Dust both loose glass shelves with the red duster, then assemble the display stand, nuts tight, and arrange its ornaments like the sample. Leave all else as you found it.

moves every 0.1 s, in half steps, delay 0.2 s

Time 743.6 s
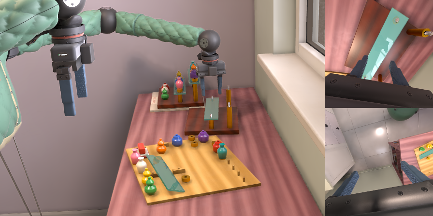C518 R451571486500600500504500600110e347558426 L540643716501600500598499520056e436568784

L489500395498462499497e552508448
L489502395499462502500e555504443
L491504392499462502496e558506436
L491508392500462500500e557508435
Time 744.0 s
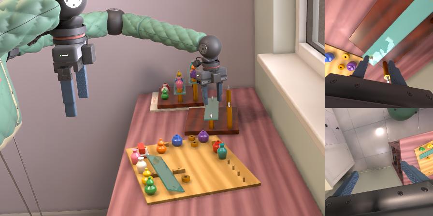C518 R451571486500600500504500600110e347557426 L538644693501600500589499546049e445569775

L491502392498462499496
L489508400498462499500
L492514408498464499500
L494538429500474500500e540524440
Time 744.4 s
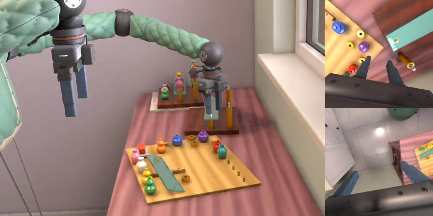C518 R451572485500600500504500600110e347558426 L536646667500600500569500572041e455571763

L495560450500484500500e530530450
L495562475
L497550494498498499500
L499530502
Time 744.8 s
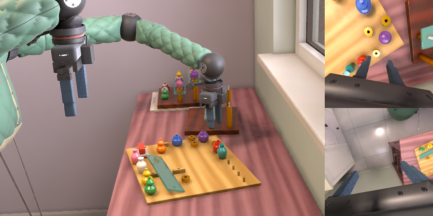C518 R451571486500600500504500600110e347557426 L536656655500600501559500581041e460575754

L499506502
L497498501
hold
L497502501
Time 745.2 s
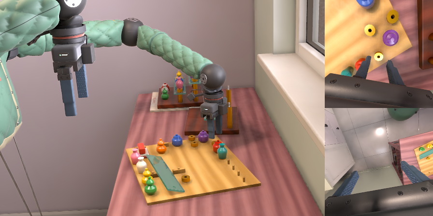C518 R451571486500600500504500600110e347557426 L536661655500600500559500581041e460578754

L497520501
L496538503
L496538503
L497528501
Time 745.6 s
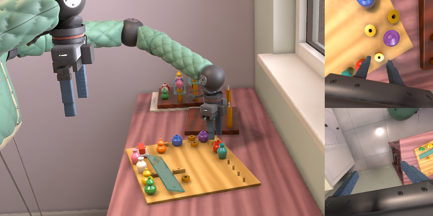C518 R451572486500600500504500600110e347557426 L535665655500600500559500581041e460580753

L497514501e507508486
hold
hold
L499498502500500500476
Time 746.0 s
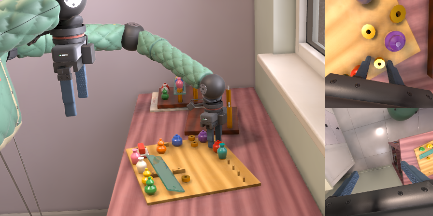C518 R451572486500600500504500600110e347557426 L535670655500600500559500581041e461582753

hold
hold
hold
L496494503
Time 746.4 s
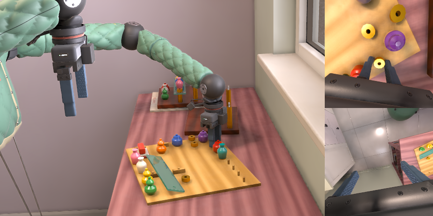C518 R451572486500600500504500600110e347557426 L535670655500600500559500581024e461582752

L496476503
L499456502
L499446502
L497448501
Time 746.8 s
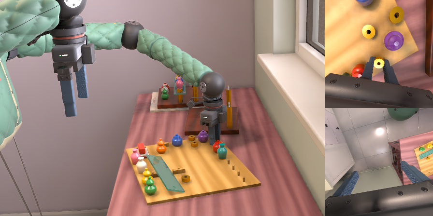C518 R451572486500600500504500600110e347557426 L535666655500600500559500581024e460580753

L497464501
hold
hold
hold
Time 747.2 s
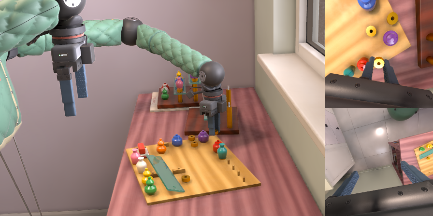C518 R451572486500600500504500600110e347557426 L535659655500600500559500581024e460577754

L499470506500490500500e506484492
L499444515500480500500
L502440548500474500500
L503458581500468500500
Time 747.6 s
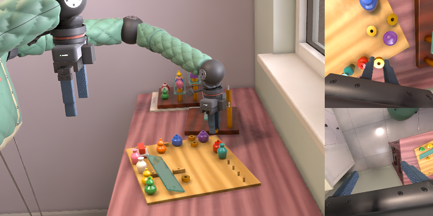C518 R451572486499600500504500600110e347557426 L536654656500600500553500585024e460574755

L507474603498466499500e465496549
L508488610500468500500e463496549
L507494612500468500500e466498543
L506492609500468500500e464498542
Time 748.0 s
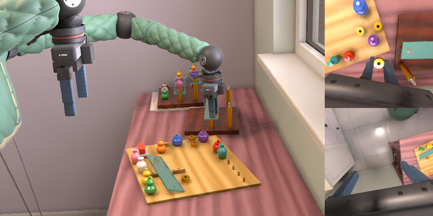C518 R451571486500600500504500600110e347557426 L537648676500600500531500595024e451571767

L507490612500468500500e463502541
L506490609500470500500e465502536
L506494614500468500500e463502537
L508494610500468500500e469500529
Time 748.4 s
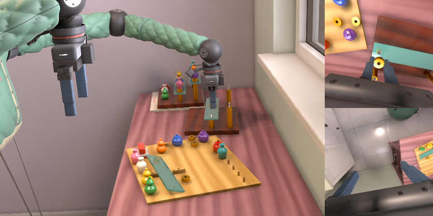C518 R451571486500600500504500600110e347557426 L539646699500600500508500600024e441570778

L508492610500468500500e470498527
L507492612500468500500
L505494611500470500500
L506492609500470500500
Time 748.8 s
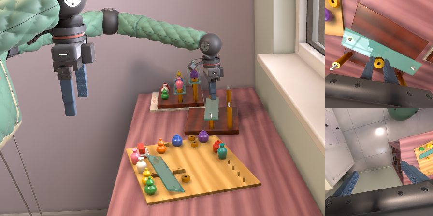C518 R451572486500600500504500600110e347557426 L541646723500600500484500599024e432570787

L507492612501468498500e480498517
L506496600501472498500
L504512570500480500500
L501530532
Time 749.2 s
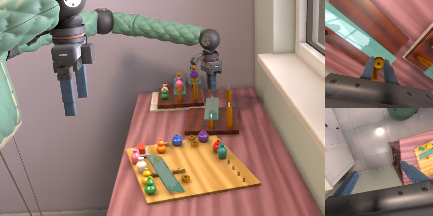C518 R451572486500600500504500600110e347558426 L543645746501600500463501593024e425569792

L500526509502498501500
L499508502
hold
hold
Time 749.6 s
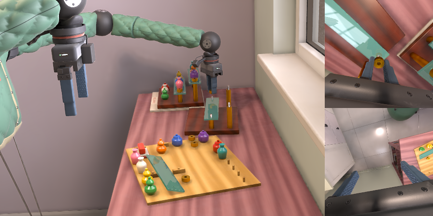C518 R451571486499600500504500600110e347557426 L543650750500600500459500591024e425571792

hold
hold
hold
L498496499
hold
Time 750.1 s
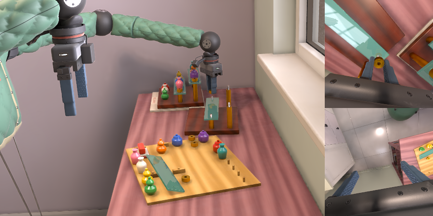C518 R451571486500600500504500600110e347558426 L543650750500600500459500591024e425571792

hold
hold
L497504501
L497514501
L497516501
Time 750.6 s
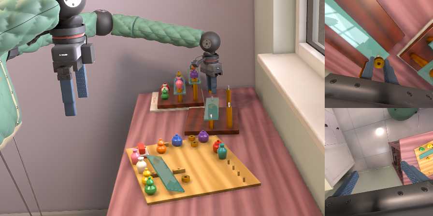C518 R451571486500600500504500600110e347558426 L543650750500600500459500591024e425572792

L497514501
L497512501
L497512501
L497506501
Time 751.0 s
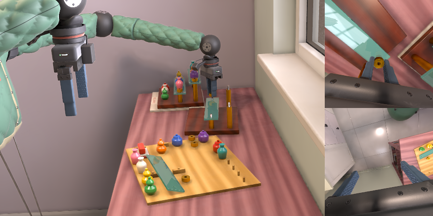C518 R451571486500600500504500600110e347558426 L543654750500600500459500591024e425573792

L497500501500500500504
hold
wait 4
L497498501500542500490e515500490
L497498501500582500500
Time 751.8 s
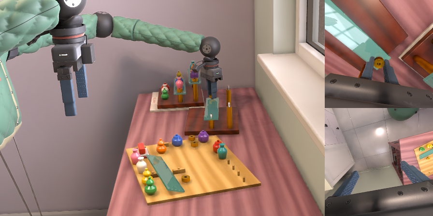C518 R451571486500600500504500600110e347558426 L543655750500600500459500591024e425573792

L497498501500600500500
L497498501500600500500e508504493
L497498501500602500500
L497498501500600500500e511502492
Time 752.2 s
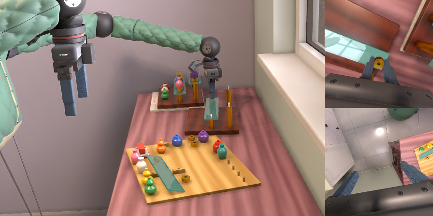C518 R451572486500600500504500600110e347557426 L543655750500600500525500597024e425573792

L497498501500602500500
L497498501500602500500e515502490
L497498501500600500500
L497498501501602498500
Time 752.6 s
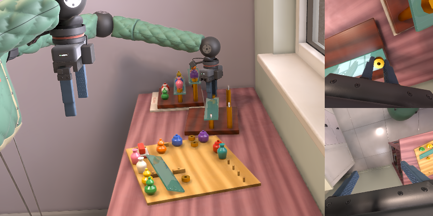C518 R451572486500600500504500600110e347558426 L543655750500600500578500562024e426573792

L497498501500602500500e508506493
L497498501500600500500
L497498501500602500500e515502490
L497498501500600500500
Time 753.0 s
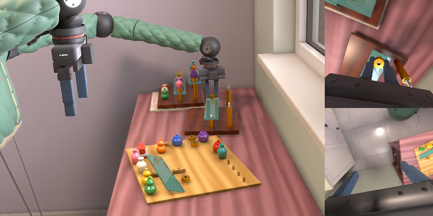C518 R451572486500600500504500600110e347558426 L543655750500600500600500492024e426573792

L497498501500600500500
L497498501500602500500e508504493
L497498501500602500500
L497498501500602500500e515502490
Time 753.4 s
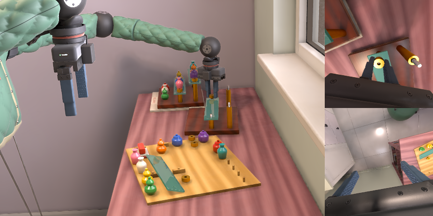C518 R451572486500600500504500600110e347557426 L543655750500600500568500426024e426573792

L497498501500600500500
L497498501500596500500
L497498501500560500500
hold
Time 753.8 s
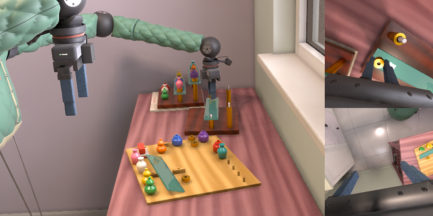C518 R451571486500600500504500600110e347557426 L543655750500600500499500400024e426573792

L497498501500504500500
hold
hold
L497500501500500500513
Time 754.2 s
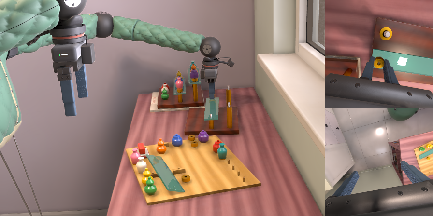C518 R451571486500600500504500600110e347557426 L543655750500600500482500402024e426574792

hold
hold
hold
L500496500500492500500
L500496500500454500500e508498493
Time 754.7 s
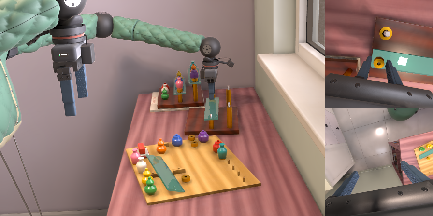C518 R451571486500600500504500600110e347557426 L543655750500600500481500402037e426574792

L497496501500414500500
L497496501500394500500e508502493
L498494499500390500500
L497498501500388500500e512504490
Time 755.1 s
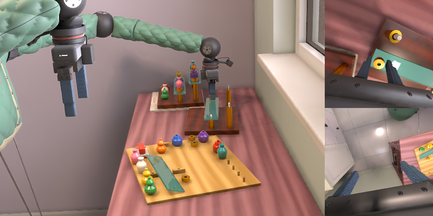C518 R451571486500600500504500600110e347558426 L543655750500600500533500406037e426573792

L497500501500388500500
L499496502501388498500e511500492
L499498502500392500500
L499496502500392500500
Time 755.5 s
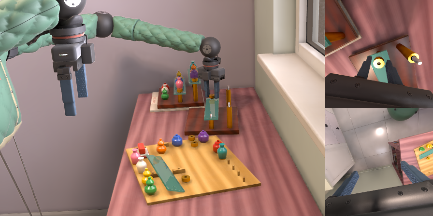C518 R451571486500600500504500600110e347557426 L543655750500600500588500452037e426573792

L497496501500388500500e508502493
L497498501500388500500
L497496501498388499500e511500492
L498496499498390499500
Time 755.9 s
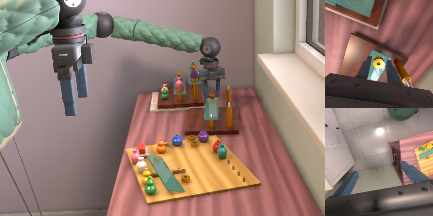C518 R451572486500600500504500600110e347558426 L543655750500600500595500530037e426573792

L497496501500390500500
L497500501500390500500e517504489
L499498502500388500500
L500496500500390500500
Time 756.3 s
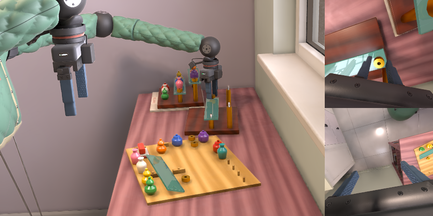C518 R451572486500600500504500600110e347557426 L543655750500600500543500590037e426573792

L498496499500388500500e515504490
L497498501498388499500
L497496501498390499500
L497496501500390500500e508502493
